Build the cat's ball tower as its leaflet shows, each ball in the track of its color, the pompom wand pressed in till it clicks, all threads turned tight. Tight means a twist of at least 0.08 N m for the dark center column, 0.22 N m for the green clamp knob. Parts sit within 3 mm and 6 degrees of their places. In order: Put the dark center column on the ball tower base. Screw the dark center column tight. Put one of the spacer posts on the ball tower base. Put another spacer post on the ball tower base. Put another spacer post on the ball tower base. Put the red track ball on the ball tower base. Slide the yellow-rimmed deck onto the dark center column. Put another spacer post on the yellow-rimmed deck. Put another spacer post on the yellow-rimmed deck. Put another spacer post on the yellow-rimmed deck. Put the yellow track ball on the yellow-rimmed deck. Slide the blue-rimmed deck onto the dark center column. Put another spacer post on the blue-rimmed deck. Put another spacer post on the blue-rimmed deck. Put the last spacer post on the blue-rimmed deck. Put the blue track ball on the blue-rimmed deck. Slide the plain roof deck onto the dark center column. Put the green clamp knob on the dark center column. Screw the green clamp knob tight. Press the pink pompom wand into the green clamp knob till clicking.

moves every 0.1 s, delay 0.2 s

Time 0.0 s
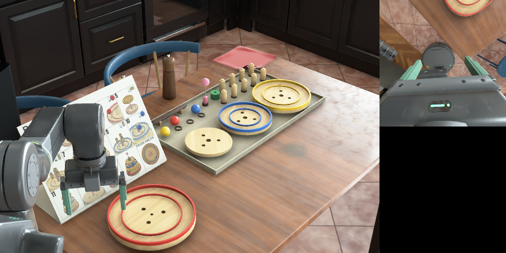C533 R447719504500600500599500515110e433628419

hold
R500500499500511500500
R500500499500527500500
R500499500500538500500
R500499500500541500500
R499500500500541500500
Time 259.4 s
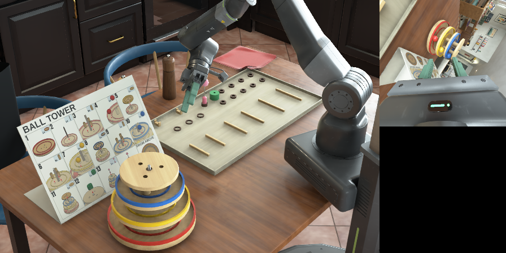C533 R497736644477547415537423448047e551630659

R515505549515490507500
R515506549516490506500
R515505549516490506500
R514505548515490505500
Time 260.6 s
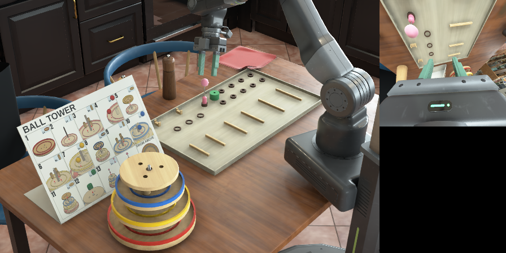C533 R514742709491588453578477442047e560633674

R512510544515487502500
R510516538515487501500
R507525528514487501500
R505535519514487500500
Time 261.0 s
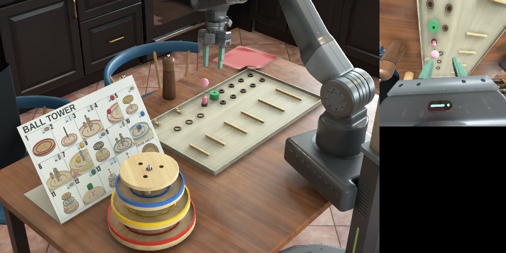C533 R519746729495596472589491454047e561635679

R503542511514487499500
R501546504514486499500
R501542501511489499500
R501532499507493500500
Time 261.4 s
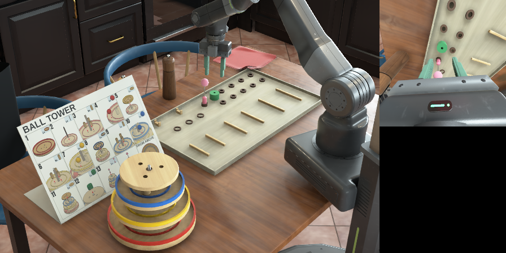C533 R521761737499600491596498471047e557640682

R500520499503497500500
hold
hold
R501500499
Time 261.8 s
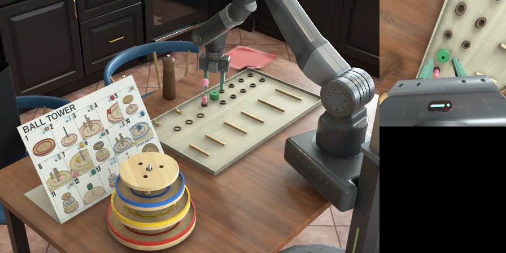C533 R521773738500600499598500480047e552646683

R501500499
hold
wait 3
R501503499500495500500
R502507500500491500500
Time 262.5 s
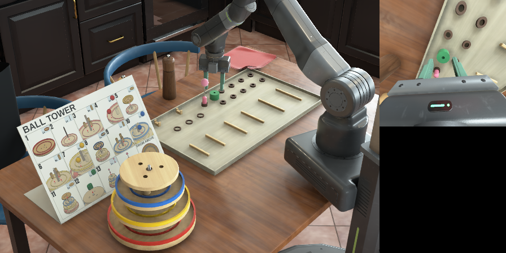C533 R521773737500600500598500480047e552646683

R502513500501490500500
R502516501501491500500
R501516500500494500500
R501513500500498501460
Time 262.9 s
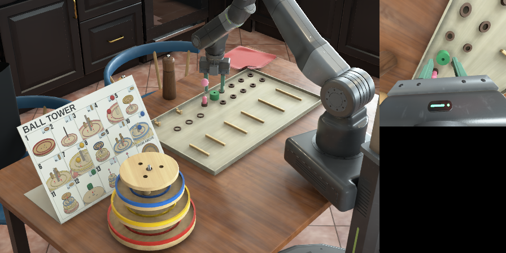C533 R521776738500600500599500490047e551648684

R501507499500500501460
R501501499500500500460
hold
hold
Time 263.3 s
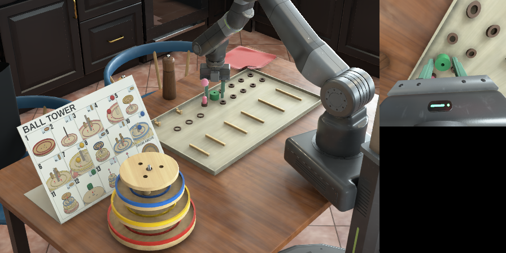C533 R521782738500600500600500495047e550651686

R501500500500500500462
R501498500
R501489499500498500500
R501476499500494500500
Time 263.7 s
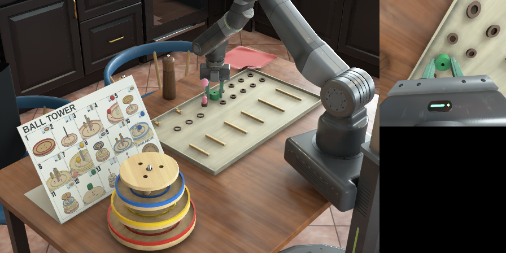C533 R521782738500600500600500495037e550651686

R501462499500483500500
R501453499500472500500
R500448496500465500500
R498449492500463500500
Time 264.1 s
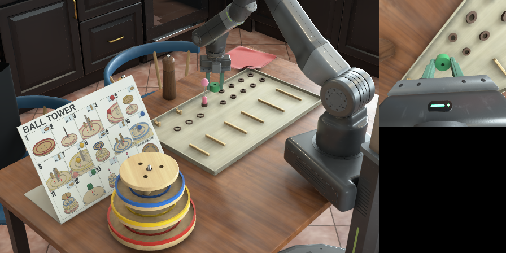C533 R521770738500600500599500513037e552646683

R495457482500462500500
R492467471500461500500
R488479459500461499500
R486487452500462499500
